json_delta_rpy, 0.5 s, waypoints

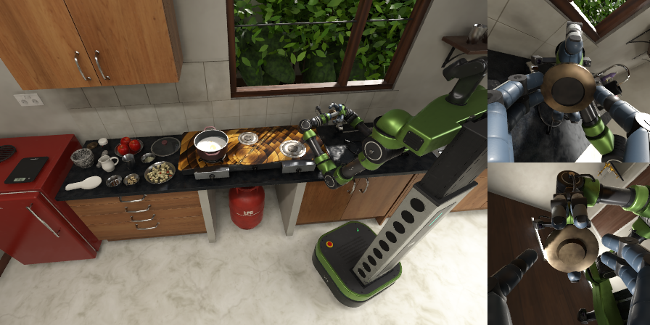R 589 -8 1080, -32 91 26, -73 -7 -68, 75, tips 0 -46 145, 12 46 146, -12 46 146. L 581 7 1081, 33 -91 -26, -60 -41 69, 55, tips 0 37 145, 12 -36 146, -12 -35 146. Base. Camera -366 1061 1982, 64 -30 -71, -43 -90 -1

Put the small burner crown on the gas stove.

{"right": {"position": {"x": 5.1, "y": -58.4, "z": -16.7}, "rotation": {"roll": -2.4, "pitch": -1.6, "yaw": -2.1}, "grip": 0.50, "thumb": {"thumb_x": 0.0, "thumb_y": 9.0, "thumb_z": 0.0}, "index": {"index_x": 0.0, "index_y": -8.6, "index_z": 0.0}, "middle": {"middle_x": 0.0, "middle_y": -8.0, "middle_z": 0.0}}, "left": {"position": {"x": -0.8, "y": 26.2, "z": -0.3}, "rotation": {"roll": 3.0, "pitch": 2.2, "yaw": 1.6}, "grip": 0.32, "thumb": {"thumb_x": 0.0, "thumb_y": -29.2, "thumb_z": -7.8}, "index": {"index_x": 0.0, "index_y": 23.2, "index_z": -5.1}, "middle": {"middle_x": 0.0, "middle_y": 22.2, "middle_z": -5.0}}, "base": {"forward": -0.1, "left": 0.1, "turn_left": 0.0}}
